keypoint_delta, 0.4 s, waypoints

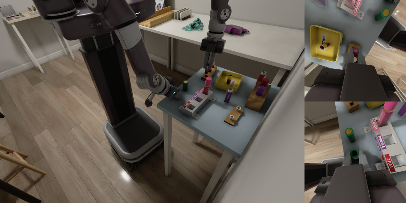R 80 470 544, 52 71 47, 66 1 -75, 24. L 242 412 668, -9 98 -16, -87 0 49, 14. Base. Camera 490, -5 68 73, 100 7 0

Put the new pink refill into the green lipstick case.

R500500500515500482484500517 L438473448509501500482501509 B500500500
